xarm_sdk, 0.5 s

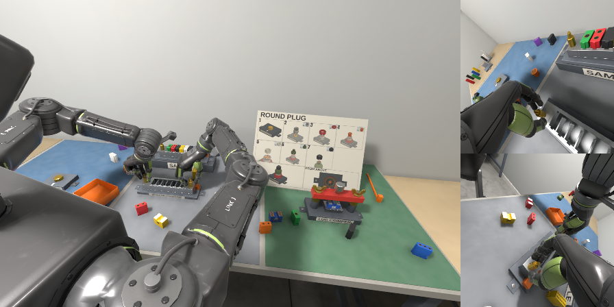R 517 40 946, -1 1 -100, -58 82 1, 23, tips 15 28 124, 24 66 125, 6 66 125, -10 40 66, -21 39 59. L 471 211 946, 1 -1 -100, -26 -96 0, 23, tips 15 -28 124, 24 -66 125, 6 -66 125, -10 -40 66, -21 -39 60. Base. Camera -27 -326 1463, 79 31 -52, 37 -93 2
right.set_servo_cartesian([516.7, 39.6, 946.4, 179.5, -0.2, -144.8])
right.set_gripper_position(200)
right.move_thumb(14.8, 28.1, 124.3)
right.move_index(23.5, 65.9, 125.1)
right.move_middle(6.1, 65.6, 125.3)
right.move_ring(-10.0, 40.3, 66.0)
right.move_little(-21.1, 39.1, 59.5)
left.set_servo_cartesian([470.6, 210.9, 946.1, 179.9, -0.8, -15.3])
left.set_gripper_position(204)
left.move_thumb(14.8, -27.6, 124.4)
left.move_index(23.6, -65.7, 125.4)
left.move_middle(5.9, -65.6, 125.3)
left.move_ring(-9.8, -40.0, 66.2)
left.move_little(-21.0, -38.7, 60.0)
base.move(0.0, 0.0, 0.0)

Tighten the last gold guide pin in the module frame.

right.set_servo_cartesian([516.8, 39.7, 946.5, 179.6, -0.1, -144.9])
right.set_gripper_position(0)
right.move_thumb(14.9, 36.5, 124.3)
right.move_index(23.5, 58.2, 125.1)
right.move_middle(6.1, 55.9, 125.4)
right.move_little(-21.6, 39.1, 59.6)
left.set_servo_cartesian([470.6, 211.1, 946.0, 179.9, -0.8, -15.3])
left.set_gripper_position(79)
left.move_thumb(15.0, -30.4, 124.6)
left.move_index(23.6, -56.0, 125.5)
left.move_middle(5.8, -55.9, 125.4)
left.move_ring(-9.8, -40.1, 66.3)
left.move_little(-20.8, -38.7, 59.9)
